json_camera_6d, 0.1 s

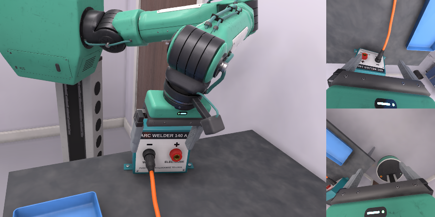R -416 -42 466, -8 90 43, -97 -16 16, 110. L 0 72 526, -25 75 62, -93 -1 -36, 110. Base. Camera 430, 8 -90 -43
{"right": {"position": [-0.416, -0.042, 0.466], "rotation": [-0.212, 0.403, -0.890, -0.974, -0.165, 0.157], "gripper": 0.110}, "left": {"position": [0.000, 0.072, 0.526], "rotation": [0.263, 0.664, -0.700, -0.933, -0.011, -0.361], "gripper": 0.110}, "base": [0.000, 0.000, 0.000]}

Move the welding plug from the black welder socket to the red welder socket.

{"right": {"position": [-0.416, -0.042, 0.466], "rotation": [-0.212, 0.402, -0.891, -0.974, -0.164, 0.157], "gripper": 0.110}, "left": {"position": [-0.001, 0.080, 0.537], "rotation": [0.113, 0.698, -0.707, -0.950, -0.132, -0.283], "gripper": 0.110}, "base": [0.000, 0.000, 0.000]}
